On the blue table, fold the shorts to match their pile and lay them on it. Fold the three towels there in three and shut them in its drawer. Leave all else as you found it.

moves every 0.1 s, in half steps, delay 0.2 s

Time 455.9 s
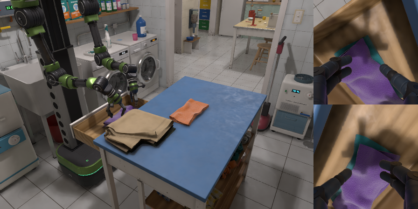C530 R430693563499600502400499497052t500465646i512534647m488534647e333640595 L456693601499600500533500406052t500535646i512466647m488466647e390640680

R491436501t500497500m500504500 L496436508t500503500i500496500m500496500
R492448503i500503500 L495446506
R494460502 L496460505
R497474502t500499500 L497476502
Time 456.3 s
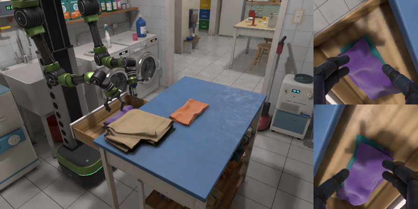C530 R428682563500600501400500497061t500460646i512538647m488539647e332640595 L455682602500600500533500406061t500540646i512461647m488461647e390640680

hold
R498494501 L498494501
hold
hold
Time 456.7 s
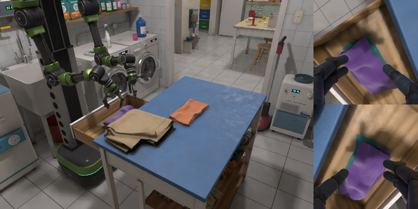C530 R428678563500600501400500497063t500460646i512539647m488540647e333640595 L455678602500600500533500406062t500540646i512461647m488460647e390640680

L498498501499500498500
hold
hold
hold
